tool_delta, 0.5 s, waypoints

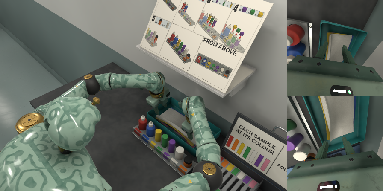R 231 867 733, 17 97 17, 70 -25 67, 46. L 88 866 890, 19 97 18, 70 -26 66, 46. Base. Camera 962, 0 66 75, 100 0 0

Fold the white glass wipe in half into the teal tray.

R500497451482500500503 L501497451482500500503 B500499500
